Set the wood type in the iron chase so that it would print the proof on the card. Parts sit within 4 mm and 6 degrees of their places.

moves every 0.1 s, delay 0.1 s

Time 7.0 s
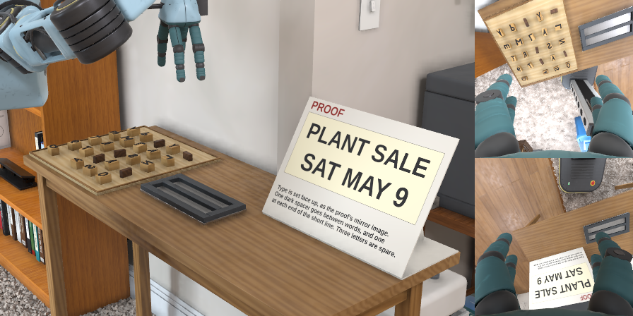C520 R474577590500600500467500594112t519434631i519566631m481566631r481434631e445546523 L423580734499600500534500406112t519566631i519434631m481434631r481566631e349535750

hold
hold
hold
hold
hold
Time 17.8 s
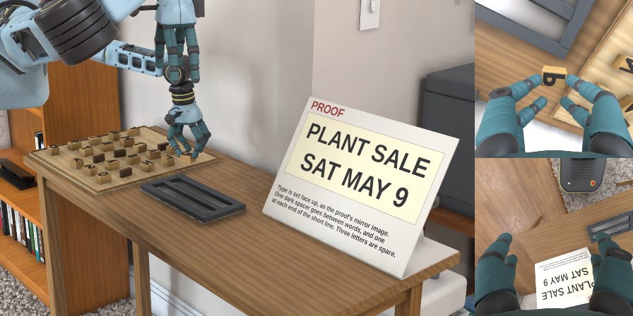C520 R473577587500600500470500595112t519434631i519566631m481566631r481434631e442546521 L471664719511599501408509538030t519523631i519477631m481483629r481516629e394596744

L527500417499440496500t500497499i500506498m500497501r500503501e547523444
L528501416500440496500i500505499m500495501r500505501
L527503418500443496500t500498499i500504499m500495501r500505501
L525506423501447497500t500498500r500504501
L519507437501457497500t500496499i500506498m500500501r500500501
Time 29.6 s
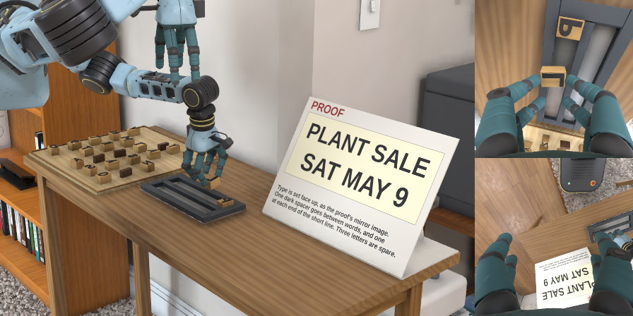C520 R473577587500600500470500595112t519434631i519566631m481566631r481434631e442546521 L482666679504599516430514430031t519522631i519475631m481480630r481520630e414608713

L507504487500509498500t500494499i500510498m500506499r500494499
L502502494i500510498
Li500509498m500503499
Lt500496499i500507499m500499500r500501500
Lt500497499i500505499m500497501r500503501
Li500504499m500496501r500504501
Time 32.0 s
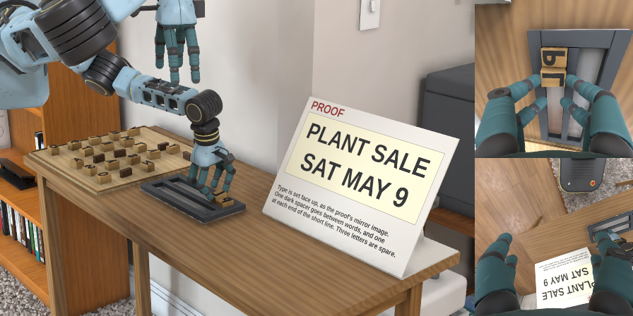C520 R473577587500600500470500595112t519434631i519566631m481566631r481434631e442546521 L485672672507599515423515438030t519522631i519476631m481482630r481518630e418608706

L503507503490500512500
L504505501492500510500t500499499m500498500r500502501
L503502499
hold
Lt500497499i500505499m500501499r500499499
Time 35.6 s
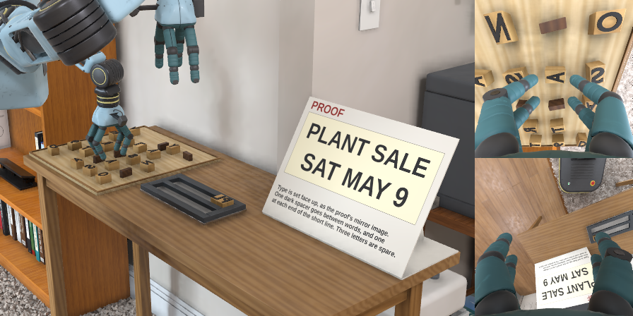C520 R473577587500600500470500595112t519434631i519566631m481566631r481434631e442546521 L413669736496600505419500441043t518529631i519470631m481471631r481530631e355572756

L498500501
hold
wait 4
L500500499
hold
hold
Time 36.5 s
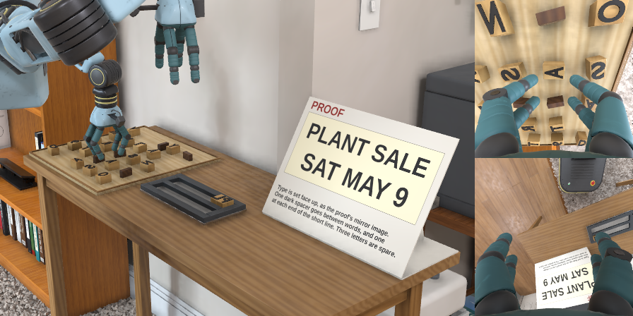C520 R473577587500600500470500595112t519434631i519566631m481566631r481434631e442546521 L411670737496600505419500441043t518529631i519470631m481471631r481530631e355572756

hold
L500506498
L500511498
L500514498
L500512499
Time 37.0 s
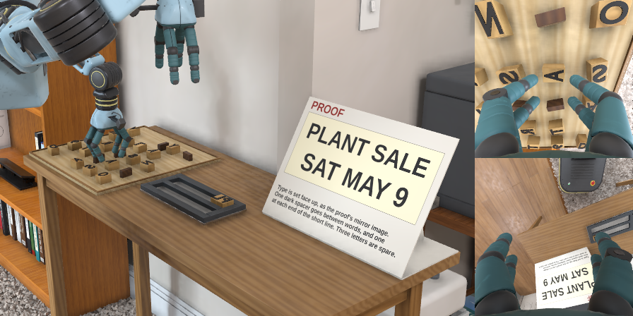C520 R473577587500600500470500595112t519434631i519566631m481566631r481434631e442546521 L412672736496600505419500441043t518529631i519470631m481471631r481530631e355574756

L499508499
L499504499
hold
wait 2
Lt500495500i500505500m500505500r500496500
hold
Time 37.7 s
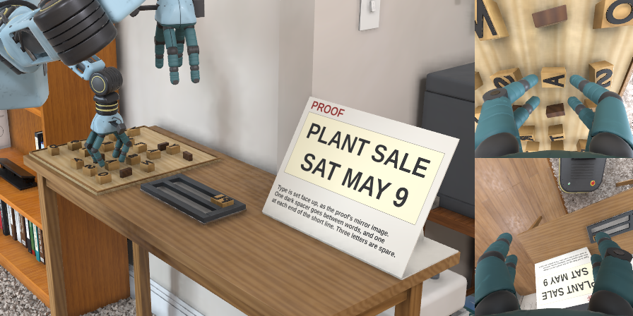C520 R473577587500600500470500595112t519434631i519566631m481566631r481434631e442546521 L412675736496600505419500441043t518529631i519470631m481471631r481529631e355576756

Lt500495500i500505500r500496500
Lt500496500i500505500m500505500r500496500
Lr500496500
Lt500497499i500505499m500504499r500496499
Lt500494498i500510497m500508498r500492498
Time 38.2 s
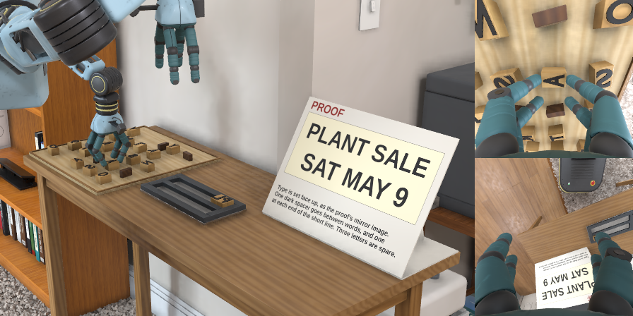C520 R473577587500600500470500595112t519434631i519566631m481566631r481434631e442546521 L412675736496600505419500441031t518524631i519476631m481477631r481524631e355576756

Lt500492498i500513496m500511497r500489497
Lm500509497
Lt500491498i500514496m500507498r500493498
L499496499t500492498i500512497m500502500r500498500
L499490499t500494499i500510498m500498501r500502501
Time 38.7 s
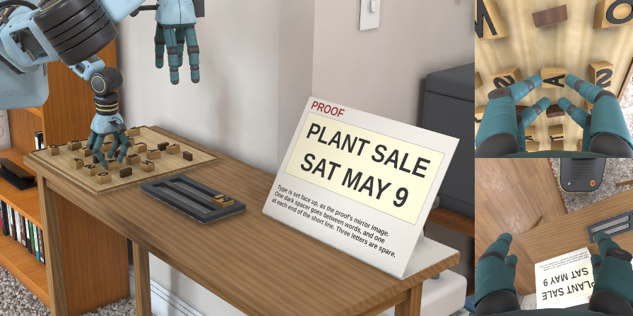C520 R473577587500600500470500595112t519434631i519566631m481566631r481434631e442546521 L412675736496600505419500441029t518522631i519477631m481488628r481513628e355576756

L503480497t500496500i500507499m500495502r500505502
L509470492t500497500i500506499m500494502r500506502
L521469481501499499500t500497499i500505499m500494501r500506501
L537477468502499498500t500498499i500504499m500495501r500505501
L552487454502499497500i500503499m500496501r500504501
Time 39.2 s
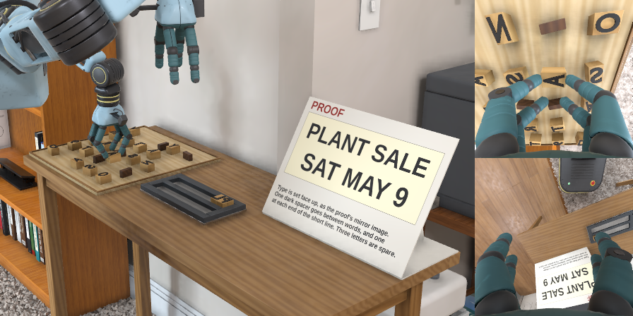C520 R473577587500600500470500595112t519434631i519566631m481566631r481434631e442546521 L414667734496600506419500441030t518523631i519476631m481483630r481518630e355573756

L564494445502498496500e547572479
L570497440503498496500t500495499i500507498m500502499r500498499
L573498437503498496500i500509498m500504499r500496499
L573498435503499496500t500494499i500510498m500505499r500495499
L573498434503499495500
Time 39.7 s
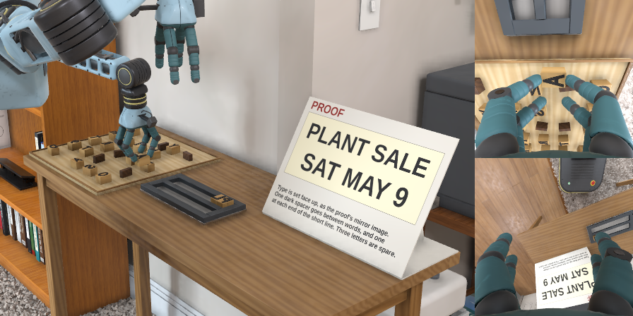C520 R473577587500600500470500595112t519434631i519566631m481566631r481434631e442546522 L438664715500600509421505439030t518522631i519476631m481482630r481519630e373598748

L573499434503499495500t500495499i500508498m500501500r500499500
L573501435503499495500t500496499i500506498m500498500r500502500
L570503438503499495500t500497499i500505499m500497501r500504501
L564507443503499495500t500498499i500504499m500496501r500504501
L551508454i500504499r500503501
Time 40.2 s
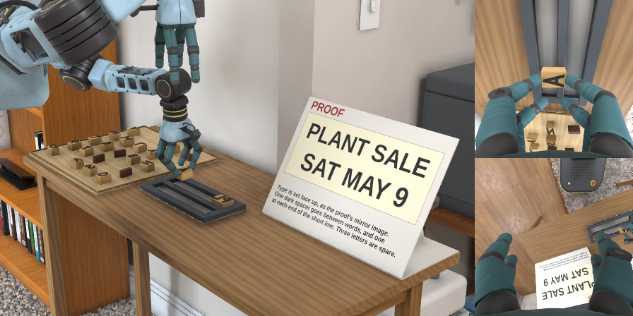C520 R473577587500600500470500595112t519434631i519566631m481566631r481434631e442546521 L470665688504599513422511438030t518523631i519476631m481483630r481519630e406611721

L535507468502500496500
L519505482t500496500i500507499m500501500r500499500
L508503492t500494499i500509498m500504499r500496499
hold
Lt500495499i500508498m500502499r500498499
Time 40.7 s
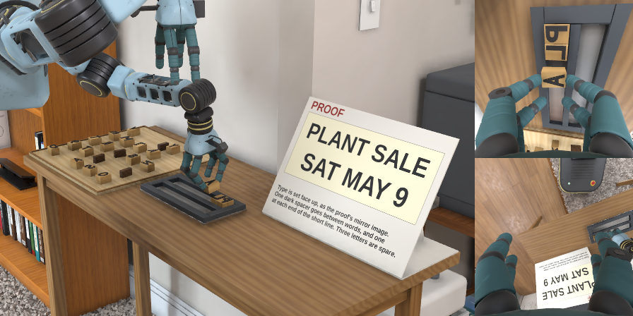C520 R473577587500600500470500595112t519434631i519566631m481566631r481434631e442546521 L481667678507599515423515438030t518523631i519477631m481482630r481519630e413610712

Lt500496499i500506498m500499500r500501500
Lt500497499i500505499m500497501r500503501
Li500504499m500496501
Lt500498499i500504499r500503501
Li500503499r500503500
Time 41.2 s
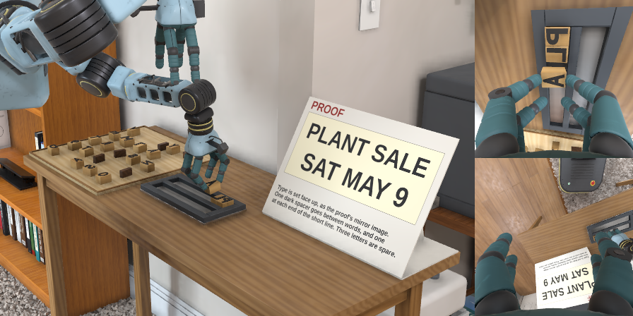C520 R473577587500600500470500595112t519434631i519566631m481566631r481434631e442546521 L482667678508599515423516438030t518523631i519476631m481481630r481520630e413610712

L498500502i500504499r500501500
Lt500495499i500507498m500503499r500497499
Lt500494498i500511497m500506498r500494498
L499499501t500493498i500512497m500507498r500493498
Lt500494499i500511497m500504499r500496499
Li500510498m500501500r500499500
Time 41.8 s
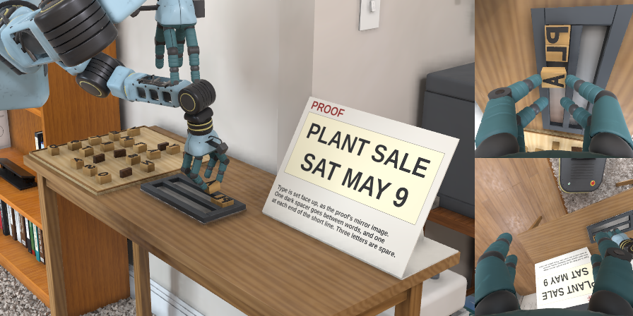C520 R473577587500600500470500595112t519434631i519566631m481566631r481434631e442546521 L481668678508599515423516438029t518522631i519477631m481485629r481517629e413610712

Lt500495499i500508498m500499501r500501501
L499500501t500497499i500506498m500496501r500504501
L500505499500499499500i500505499m500495501r500505501
L500510498501499498500t500498500i500504499m500495501e502499497
L500513497m500497501
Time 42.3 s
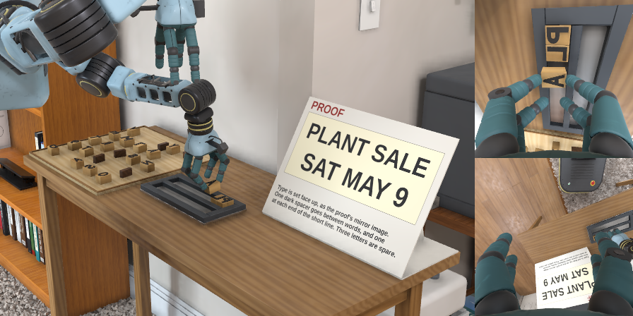C520 R473577587500600500470500595112t519434631i519566631m481566631r481434631e442546521 L482668678508599515423516438030t518523631i519476631m481483630r481518630e413610712

L499512498t500495499i500508498m500501500r500499500
L497509498m500503499r500497499
L496506498499500501500
L498505499494500506500i500507499m500501500r500499500
L502506502490500512500t500496499m500499500r500501500
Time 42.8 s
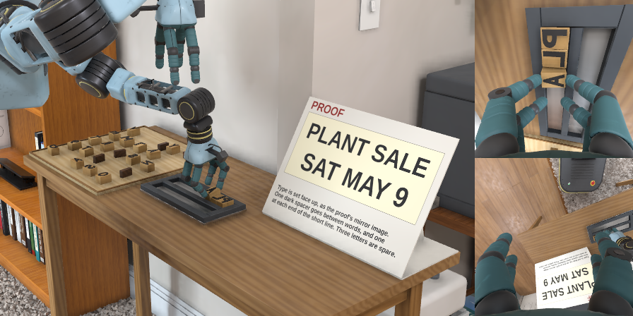C520 R473577587500600500470500595112t519434631i519566631m481566631r481434631e442546521 L481672677508598516424517437030t518523631i519476631m481483629r481518629e413610710

L504506502490500511500i500506499r500502501
L504504501t500498500i500506499m500498501r500502501
L502501499497500503500i500505499m500498501r500502501
hold
Lm500498500r500502500
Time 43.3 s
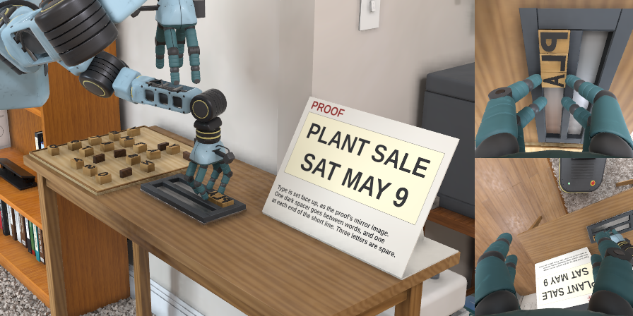C520 R473577587500600500470500595112t519434631i519566631m481566631r481434631e442546521 L483674677498600506423502436030t518523631i519476632m481482630r481519630e416609708

Lt500498499i500504499m500498500
Li500503499r500502500
hold
Lt500496499i500507498m500503499r500498499
Lt500494498i500510497m500506498r500494498
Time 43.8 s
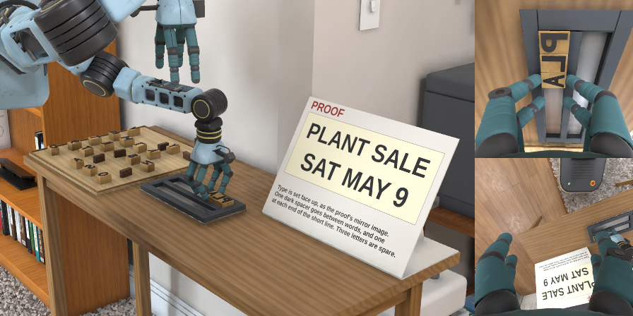C520 R473577587500600500470500595112t519434631i519566631m481566631r481434631e442546521 L483674677497600506423502436031t518523631i519476631m481480630r481521630e416609708

L499500501t500497500i500505499m500503500r500497500
L499500501499500499500t500501500i500499500m500498501r500502501
L499500501498500498500t500503500i500497500m500494501r500506501
L499500501497500498500t500505500i500495500m500492501r500508501
L499499501498500498500t500506500i500494500m500491500r500508500
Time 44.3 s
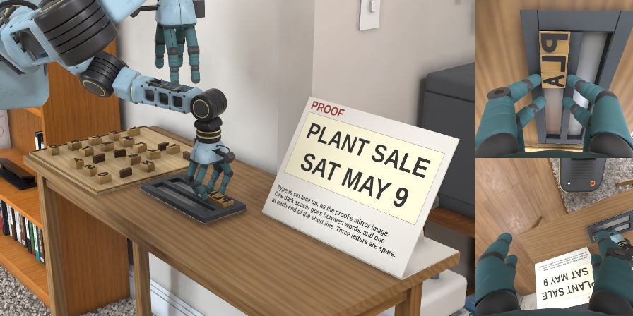C520 R473577587500600500470500595112t519434631i519566631m481566631r481434631e442546521 L483674677499600505423502436035t518525631i519474631m481478630r481523630e415609708

L499498501t500504500i500496500m500493500r500506500
L498493501499500499500i500498500m500495500
L498486501r500502501
L492480506500494500500
L484476515500486500500
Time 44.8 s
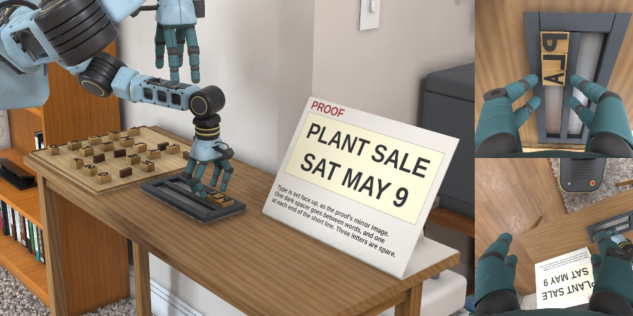C520 R473577587500600500470500595112t519434631i519566631m481566631r481434631e442546521 L482671677500600504424502436043t518529631i519470631m481471631r481529631e414609710

L472479528500474501500
L459486541500462501500
L449493552500452502500
L443498557500446502500e444512540
L441499560500443503500
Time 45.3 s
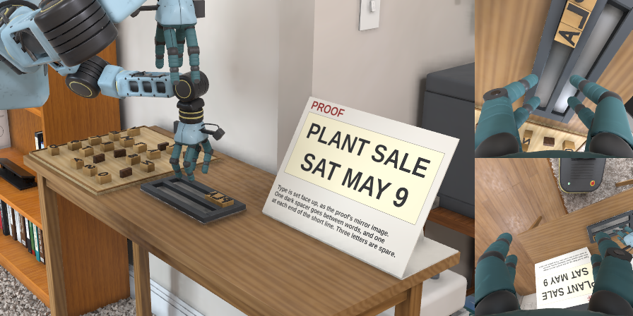C520 R473577587500600500470500595112t519434631i519566631m481566631r481434631e442546521 L470666689498600503455502410043t518529631i519470631m481471631r481529631e404613720

L441500561500442503500
L442501561499441503500
L444502561499441502500
L447505559499444502500
L452509555500448502500
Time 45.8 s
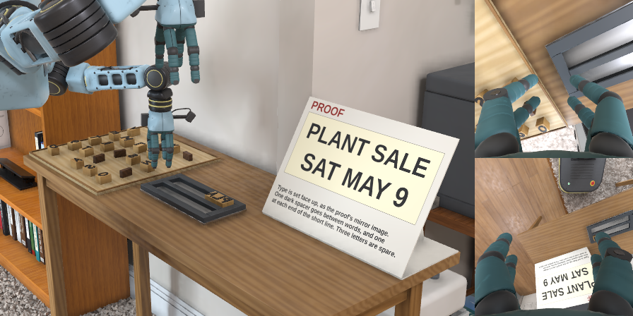C520 R473577587500600500470500595112t519434631i519566631m481566631r481434631e442546521 L446666714496600497538499408043t518529631i519470631m481471631r481529631e374614735

L461511544500458502500
L473510531500471502500
L484507518501483501500
hold
hold
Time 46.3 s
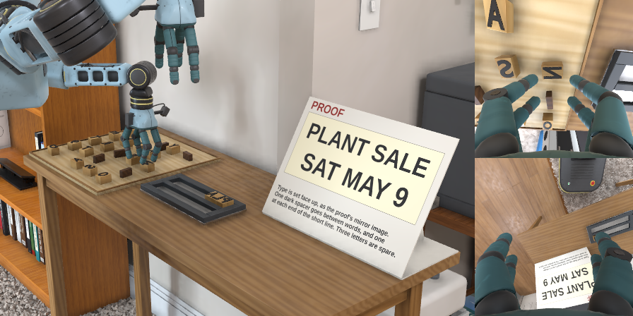C520 R473577587500600500470500595112t519434631i519566631m481566631r481434631e442546521 L436670726495600495571500430043t518529631i519470631m481471631r481529631e362611737

hold
hold
L499500500
hold
hold
L500500499
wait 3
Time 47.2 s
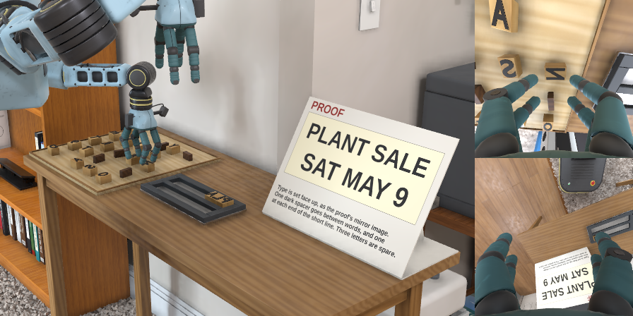C520 R473577587500600500470500595112t519434631i519566631m481566631r481434631e442546521 L435670726495600496572500430043t518529631i519470631m481471631r481529631e362612737

L500506499e502499500
L501512499
L501514499
L500512499
L500507499
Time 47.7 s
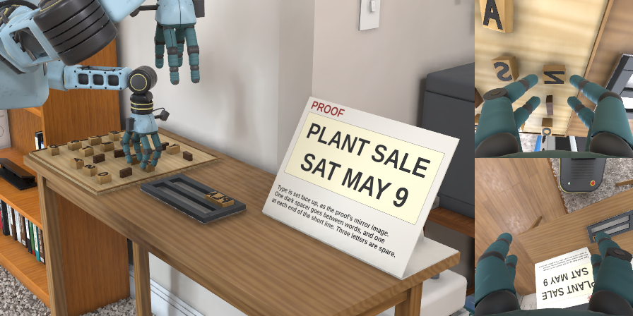C520 R473577587500600500470500595112t519434631i519566631m481566631r481434631e442546521 L436673726495600496572500430043t518529631i519470631m481471631r481529631e363612737

hold
hold
hold
L499500500t500495500i500505500m500504501r500494500
hold
Lt500495500i500505500m500504501r500494500
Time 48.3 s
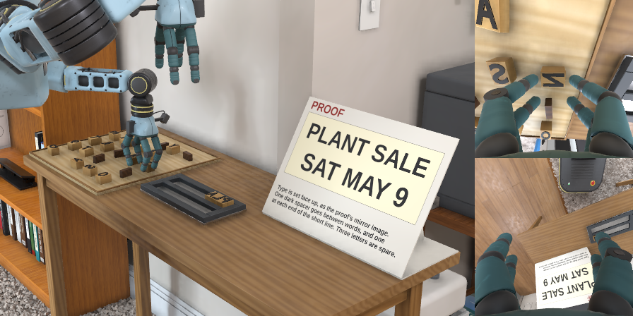C520 R473577587500600500470500595112t519434631i519566631m481566631r481434631e442546521 L436675726495600496572500430037t518526631i519473631m481474631r481526631e363612736

Lt500498500i500502500m500502500r500499500
Lt500496499i500506498m500506498r500494498
Lt500493498i500511497m500511497r500489497
Lt500491498i500514496m500514496r500486496
hold
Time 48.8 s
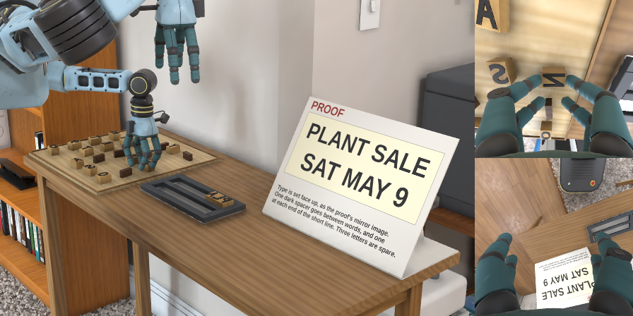C520 R473577587500600500470500595112t519434631i519566631m481566631r481434631e442546521 L436675726495600496572500430029t518523631i519477631m481484629r481515629e363612736

L499498500t500491498i500513497
L499493500t500493498i500511497m500500501r500499500
L500486499t500495499i500508499m500496502r500504502
L503476495500505500500t500497499i500506499m500494502r500506502
L509469489500511501500t500498500i500505499m500494502r500507502
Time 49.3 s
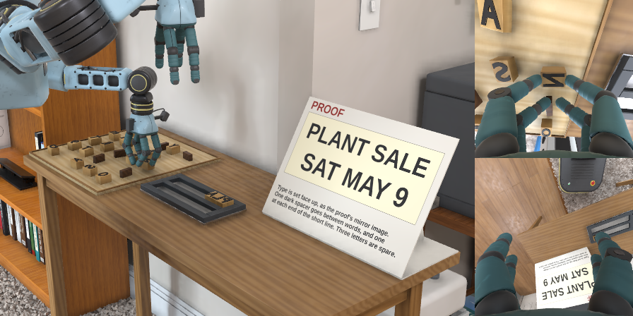C520 R473577587500600500470500595112t519434631i519566631m481566631r481434631e442546521 L436672726495600496571500430030t518522631i519476631m481487629r481512628e363612736

L519472477501525502500i500504499m500494501
L529482465503538502500t500499500r500504501
L538491454504550502500i500503500m500496501r500503501
L544496448505557502500
L548497446506561501500t500497499i500505499m500501500r500499500
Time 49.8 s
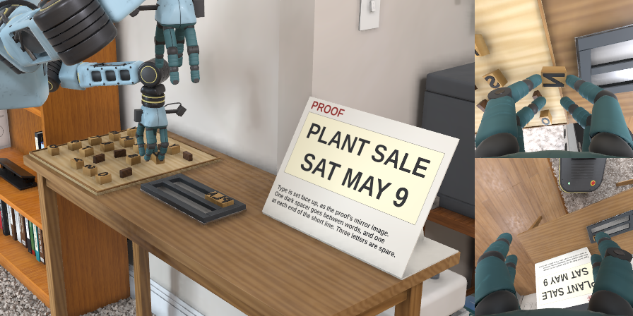C520 R473577587500600500470500595112t519434631i519566631m481566631r481434631e442546521 L445665715492600501537504407031t518523631i519476631m481480630r481518630e374613736

L550498445506562500500
L552499445506562498500
L552501445505562497500
L550505448504558496500e549489472
L544508454503551496500r500501500
